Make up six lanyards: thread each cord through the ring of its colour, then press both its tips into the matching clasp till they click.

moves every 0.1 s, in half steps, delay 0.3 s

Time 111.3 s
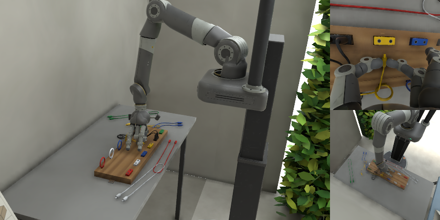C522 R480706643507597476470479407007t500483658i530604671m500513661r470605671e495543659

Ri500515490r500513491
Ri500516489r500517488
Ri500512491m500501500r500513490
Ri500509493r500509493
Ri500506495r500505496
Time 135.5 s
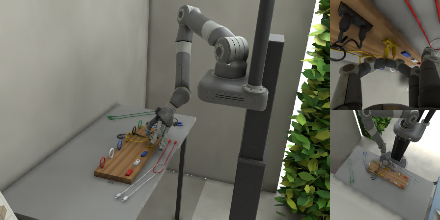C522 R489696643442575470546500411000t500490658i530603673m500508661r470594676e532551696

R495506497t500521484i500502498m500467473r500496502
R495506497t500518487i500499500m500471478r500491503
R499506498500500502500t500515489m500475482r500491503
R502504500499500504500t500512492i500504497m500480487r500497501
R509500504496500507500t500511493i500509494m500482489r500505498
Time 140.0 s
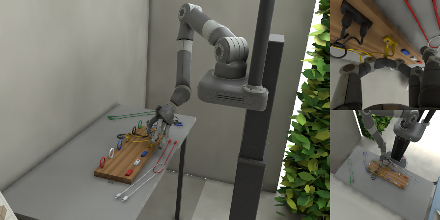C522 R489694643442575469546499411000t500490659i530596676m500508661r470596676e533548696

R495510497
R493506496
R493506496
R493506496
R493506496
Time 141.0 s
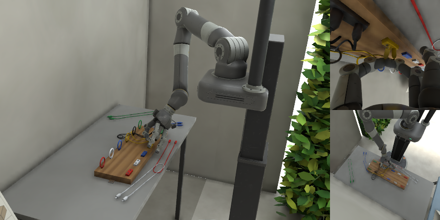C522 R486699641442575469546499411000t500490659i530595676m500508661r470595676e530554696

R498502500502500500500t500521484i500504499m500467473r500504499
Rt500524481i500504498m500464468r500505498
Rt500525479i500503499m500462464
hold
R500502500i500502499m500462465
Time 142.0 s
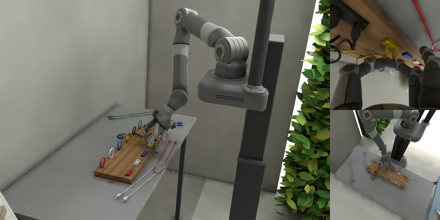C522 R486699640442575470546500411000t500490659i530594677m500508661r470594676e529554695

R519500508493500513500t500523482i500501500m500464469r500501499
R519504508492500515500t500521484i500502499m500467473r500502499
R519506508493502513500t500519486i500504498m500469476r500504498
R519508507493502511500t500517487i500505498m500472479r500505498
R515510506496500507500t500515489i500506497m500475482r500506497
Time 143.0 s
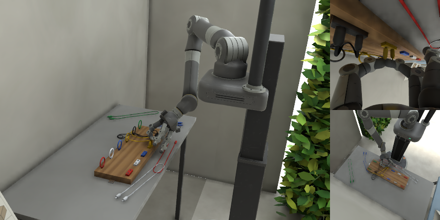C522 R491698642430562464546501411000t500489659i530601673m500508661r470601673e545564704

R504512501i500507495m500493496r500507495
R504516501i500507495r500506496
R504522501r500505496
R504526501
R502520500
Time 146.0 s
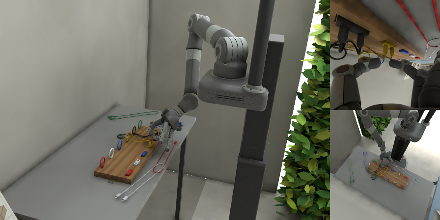C522 R493695643430562464546500411018t500478658i530624657m500519660r470623659e547561704

R532502575498504500500
R540506594498508500500
R542512600500510502500r500503497
R544516603502514500500
R544516603503518495500
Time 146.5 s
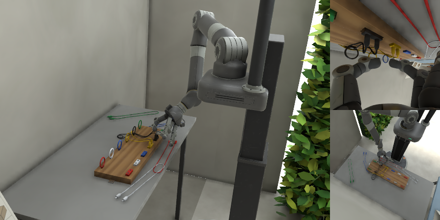C522 R498694655430562465545500411018t500478658i530624657m500519660r470623659e553556705

R543514598505520489500
R540514594508518475500
R537512589511518462500
R532514582513516452500
R531514577513512445500
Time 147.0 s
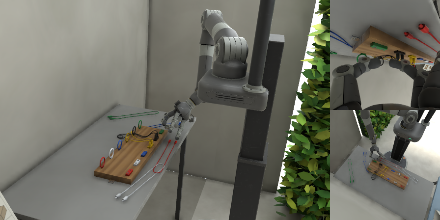C522 R510698683428565476532500405018t500478658i530624657m500519660r470623659e563554706

R530510573513510445500
R527508568510506447500
R524510563510504449500
R521508558511502453500
R519506550509500461500
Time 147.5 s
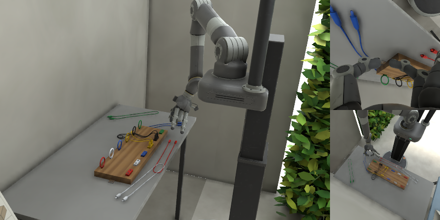C522 R520702705456589490520499402018t500478658i530624657m500519660r470623659e545541698

R513504534507500471500
R508504520504500482500
hold
R500500500501500496500
R500500498
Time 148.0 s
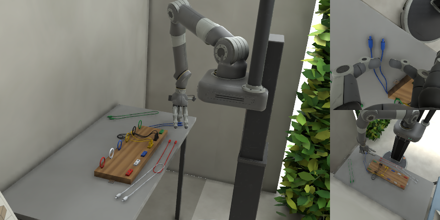C522 R528704722496600499517500401018t500478658i530624657m500519660r470623659e517544685

hold
hold
hold
hold
R500500498
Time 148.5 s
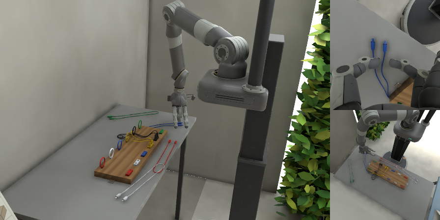C522 R528704723500600500517500401018t500478658i530624657m500519660r470623659e514546682

R500500498
hold
hold
R498510500
R500522500500502500500
R500534502
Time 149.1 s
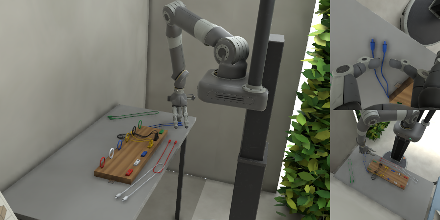C522 R528704722500600500517500401018t500478658i530624657m500519660r470623659e514546682

R500538502500502502500
R500532502
R500524500t500504500m500496500r500502498
R500516500t500505500m500495500
R500508500t500505500
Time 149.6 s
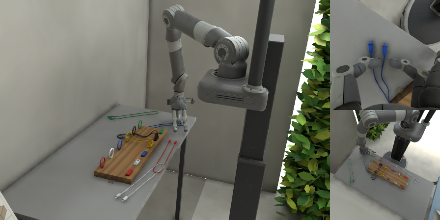C522 R528711723500600499515499401018t500478658i530624657m500519660r470623659e514552685

R500506498t500504500m500495500
Rm500496500
Rt500503501m500496501
Rt500503501m500496501
Rt500503501m500496501
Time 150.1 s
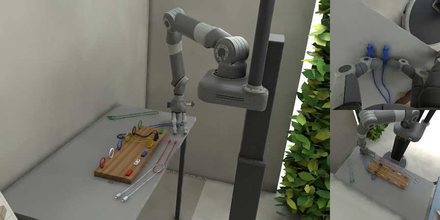C522 R528715723499600500515500401008t500483657i530624657m500515659r470622660e515555686

Rt500504500m500496500
Rt500504500m500495500
Rt500504500
Rt500504500m500495500
R500504498t500499500m500499500
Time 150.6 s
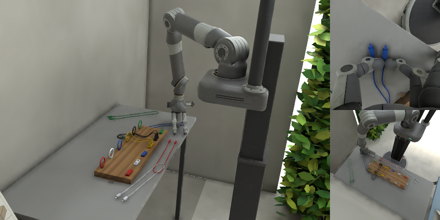C522 R528715723499600500515500401000t500486658i530624657m500509660r470622660e515555686

R500500498t500509494i500497503m500485490r500501499
R500494498t500518487i500493506m500472478r500498502
R500478498t500525481i500493506m500464467r500494505
R500462500i500492506r500492506
R500448500i500492506m500464468r500491506
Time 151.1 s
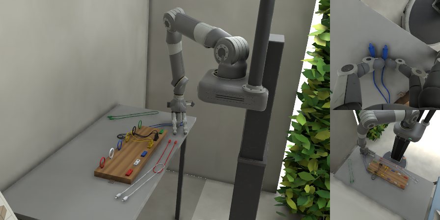C522 R528715723499600500515500401000t500487658i530624657m500508660r470621660e515555686

R500444500i500492506r500493505
R500454500i500492505r500492505
R502470499i500492505r500492505e500476490
R502486500i500493504e501488496
Ri500492504r500494503e499496498
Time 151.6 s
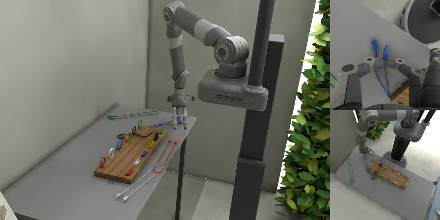C522 R528704723499600500515500401000t500489657i530613667m500507660r470611668e514545682

Rr500495502
Ri500494503r500496502
Ri500494503r500495502
Rr500495502
hold
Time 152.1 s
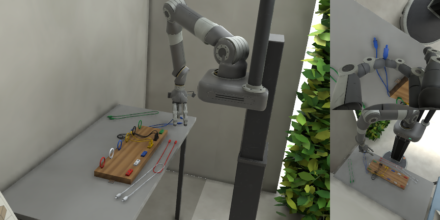C522 R528700723499600500515500401000t500489657i530602673m500507660r470602673e514542681

R496498499
R487494501
R472490504
R447486508500502498500
R423482511499502496500
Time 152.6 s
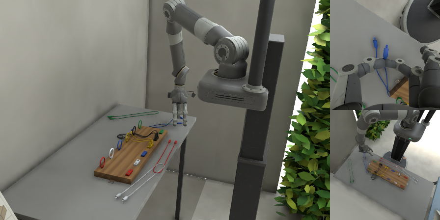C522 R528700723499600500515500401000t500489657i530595676m500507660r470595676e514542681

R402484514497504495500
R388490515496506493500
R383496516492508490500
R381498515492508490500
R382500511492510490500
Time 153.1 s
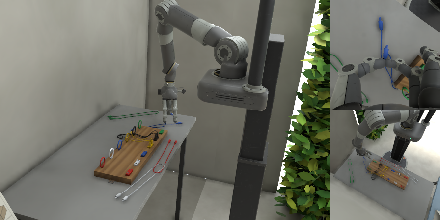C522 R514696725501600499514499401000t500489657i530595676m500507660r470595676e503545671

R383500501490510489500
R385500489490510489500
R389502474490510491500
R398502453490510491500
R408500435490510491500
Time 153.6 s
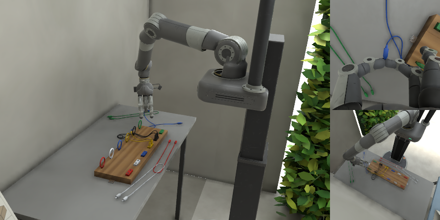C522 R478695728512599489505489401000t500489657i530595676m500507660r470595676e492562663

R423500418490510491500
R438500405489508493500
R452500398489508493500e484500472
R462500392488508491500
R470500390488508491500
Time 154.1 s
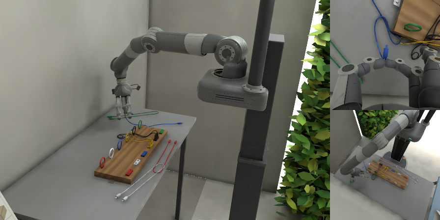C522 R452695713520596478494479402000t500489657i530595676m500507660r470595676e490578661

R478500386487508493500
R482498385487508493500
R488500386487508493500
R492502385485506492500
R492502385487506493500
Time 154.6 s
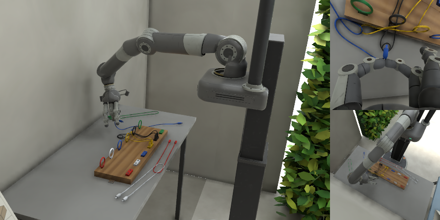C522 R442695682525591467485470406000t500489657i530595676m500507660r470595676e485576650

R494508386491506496500
R497514392493504496500
R497518409e490500465
R496520429496500499500
R498516456
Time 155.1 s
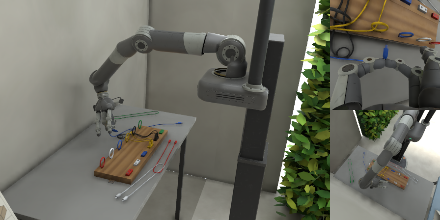C522 R439696650528585456477462411000t500489657i530595676m500507660r470595676e480572636

R499510477
R498506491
R499502498
hold
hold
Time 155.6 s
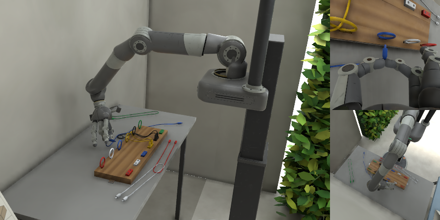C522 R439700633529584454476460412000t500489657i530595676m500507660r470595676e478572629

hold
hold
R500500502
hold
hold
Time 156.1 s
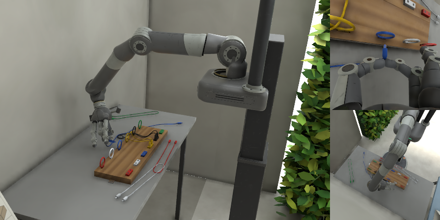C522 R438701632529584453476459412000t500489657i530595676m500507660r470595676e478573629

hold
hold
hold
hold
R506500499501504504500
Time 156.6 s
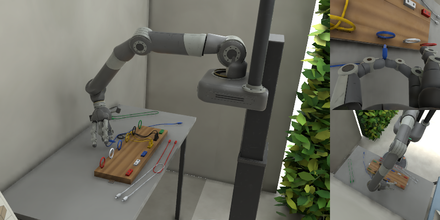C522 R438701633529584453476459412000t500489657i530595676m500507660r470595676e478573629

R515500495502508509500
R525498491504510511500
R531500491504510511500
R531502491503506507500
R531504491501502502500
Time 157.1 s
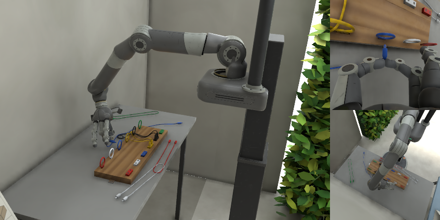C522 R440701632524585453474459412000t500489657i530595676m500507660r470595676e478569628

R527504490
R527504492502500499500
R520508494511500496500
R511512496517500496500
R503512497515500495500
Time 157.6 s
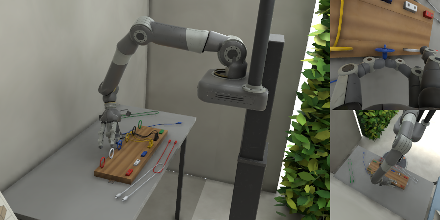C522 R448702629517587454472459413000t500489657i530595676m500507660r470595676e479560624

R500508498514500495500t500523482
R500504500t500516488i500507496m500473478r500507497
Rt500502496i500517491m500494493r500520489
Rt500491501i500521487m500510500r500522487
Rt500489500i500519487m500513500r500523484
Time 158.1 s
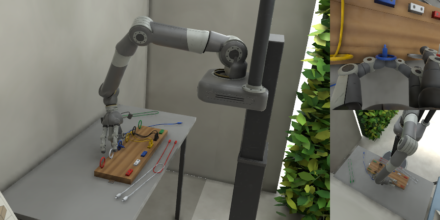C522 R451704629520591465470471409000t500489657i530595676m500507660r470595676e478560615

Rt500489501i500514490m500514501
Rt500494500i500510492m500507501
Rt500498501m500502501
hold
Rm500499500
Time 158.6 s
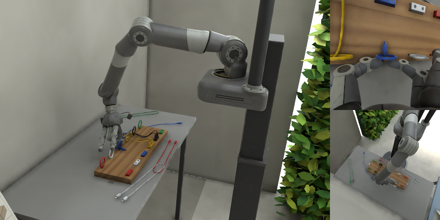C522 R451704629521592465471472409011t500481657i530617663m500516659r470620661e478560615

Rt500501500
R502502500
hold
R500500500
hold
hold
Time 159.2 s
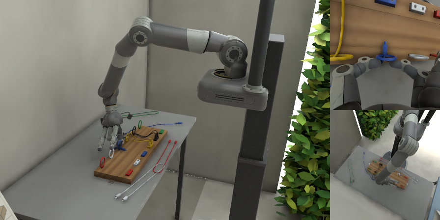C522 R451705629521592465471472409018t500478658i530624657m500520660r470625657e478560615

hold
R500492500
R498484500502498500500
R496476501509500506500
R496470499516504512500
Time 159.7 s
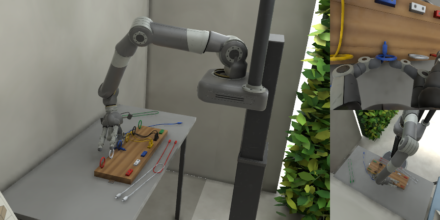C522 R451704629521592465471472409018t500478658i530624657m500520660r470625657e478560615

R499466498521504517500
R502468499522504520500
R514474495519504517500
R527482490514502511500
R536498488510502509500
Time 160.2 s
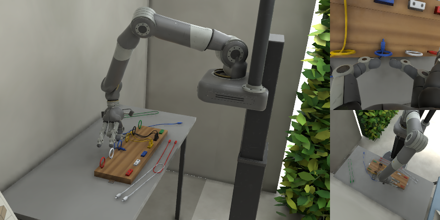C522 R450698629512596475471479406018t500478658i530624657m500520660r470625657e480550607

R536510488509502506500
R524518493509500506500e502494499
R509518498509500506500
hold
R500502500502500500500
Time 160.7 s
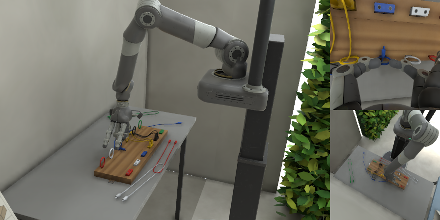C522 R457695627500599488470488405018t500478658i530624657m500520660r470625657e485539600

hold
hold
R500508498
R500518498502500500500
R500530498504500499500
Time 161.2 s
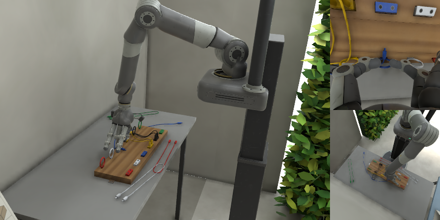C522 R458698627498600492470492405018t500478658i530624657m500520660r470625657e485539599

R501538496504502499500
R500534498
R500526500502500500500
R500516500
R500510498
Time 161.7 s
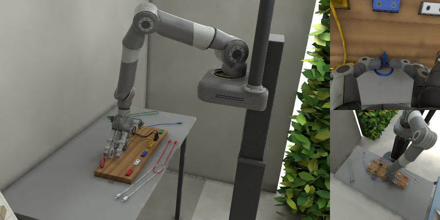C522 R458704626498600494470494405018t500478658i530624657m500520660r470625657e483544598

hold
hold
Rt500503501m500495500
hold
Rt500503501m500495500
Rt500503501m500496500
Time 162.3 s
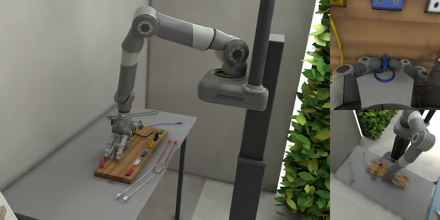C522 R458708626498600496470495405017t500479657i530624657m500520660r470625657e482548598

hold
Rt500503501
Rt500499500m500497498
Rt500502498i500494505m500492495r500496503
Rt500505496i500493506m500487492r500492506
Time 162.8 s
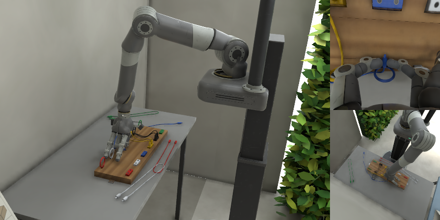C522 R458708626498600496470495405008t500482657i530624657m500514660r470625657e482548598

R500504498t500507497i500493506m500487493r500492507
Rt500507497i500492506r500492506
Rt500507498i500492506r500492506
R500500498496500499500i500492506r500491506
R502496499491500502500i500492505m500488494
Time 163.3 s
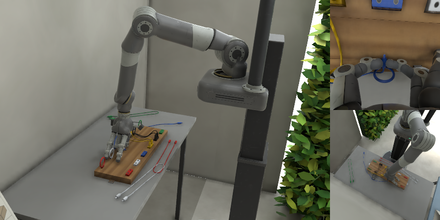C522 R458708626498600496470495405005t500483656i530618662m500511658r470618662e482548598

R503492505485500505500t500507497i500492505m500488494
R503486505476500507500t500506497i500493504m500490495r500501499
R501480502469500509500t500505498i500493504m500492496
R500476500467500509500t500504498i500494503m500493497
R504478501469500509500t500503499i500495502m500494498r500505497
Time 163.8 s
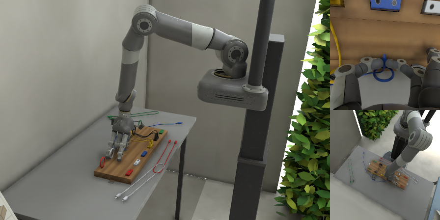C522 R458707626497599491470490405004t500484657i530608670m500511659r470605672e481546605

R510480500473500508500i500496502m500495498
R522484495480500506500t500502499i500496501m500496498
R536492488t500502499i500499500m500497499r500505497
R542502485501498496500t500501499i500504498m500498499r500506496
R540510487511496488500t500501500i500510495m500499500r500507495
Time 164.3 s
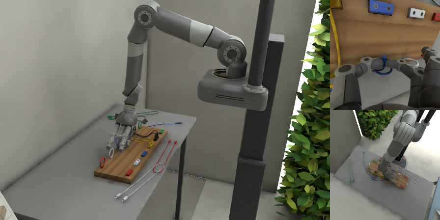C522 R459701625488592462472461412005t500483657i530598675m500511660r470605673e484543628

R533520489517496481500i500512494r500507495
R527526490520496478500i500511494r500506495
R523522491519496480500i500509494m500499499r500506495
R516516493516496485500i500507495r500505496
R511510498510498492500t500501500i500501499m500499500r500503498
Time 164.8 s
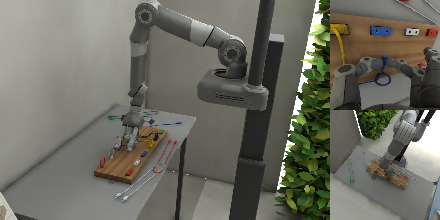C522 R469703622495594465472465411006t500483657i530604672m500512661r470612667e483542624

Rt500499500i500496503m500499500r500501500
Rt500498500m500501500r500499501
Rt500497500m500503500
Rt500496500m500504500
Rt500496500i500505497m500507500r500503497
